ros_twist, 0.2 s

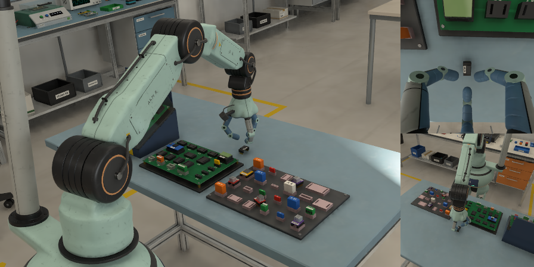R 609 147 36, 0 0 -100, 48 88 1, 31, tips 0 -24 133, 20 11 133, -20 12 133. Base. Camera -464 -789 740, 62 66 -43, 69 -71 -9

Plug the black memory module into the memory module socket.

twist: {linear: {x: 0.000, y: 0.000, z: -0.065}, angular: {x: 0.00, y: 0.00, z: -0.04}}
gripper: {position: 0.031}
thumb: {thumb_x: 0.000, thumb_y: 0.000, thumb_z: 0.000}
index: {index_x: 0.000, index_y: 0.000, index_z: 0.000}
middle: {middle_x: -0.001, middle_y: -0.001, middle_z: -0.005}
cmd_vel: {linear: {x: 0.000, y: 0.000}, angular: {z: 0.00}}
